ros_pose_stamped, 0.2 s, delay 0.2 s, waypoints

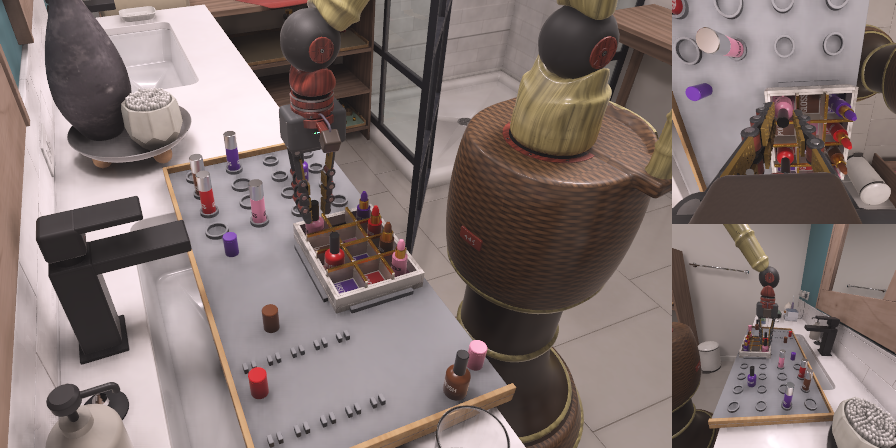R 527 -61 102, 0 0 -100, -99 15 0, 25. Base. Camera 874 585 648, -40 -67 -63, -86 52 0
pose: {position: {x: 0.5266, y: -0.0606, z: 0.1020}, orientation: {x: 0.652, y: -0.758, z: 0.002, w: 0.000}}
gripper: {position: 0.0251}
base: {forward: 0.0000, left: 0.0000, turn_left: 0.000}

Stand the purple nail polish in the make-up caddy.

pose: {position: {x: 0.5268, y: -0.0608, z: 0.1216}, orientation: {x: 0.653, y: -0.757, z: 0.007, w: -0.006}}
base: {forward: 0.0000, left: 0.0004, turn_left: 0.000}
